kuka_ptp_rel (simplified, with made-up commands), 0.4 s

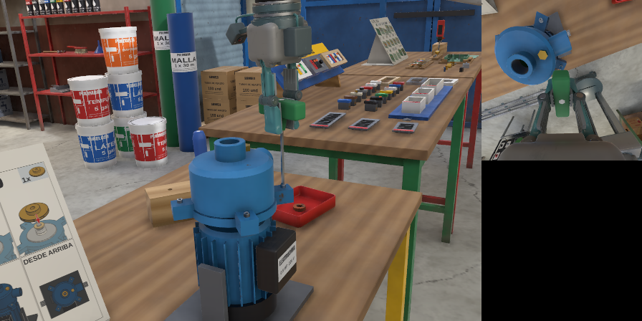R joints -9 103 144 144 -1 -104 -151, 765 113 302, -2 -1 -100, -34 -94 2, 20. Torso joints 613. Base. Camera 490 680 451, 50 -81 -31, -86 -51 -5

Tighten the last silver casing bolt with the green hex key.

PTP_REL {A1 0.35, A2 0.05, A3 -1.3, A4 -1.3, A5 1.12, A6 0.56, A7 50.62}
GRIP(11.8)
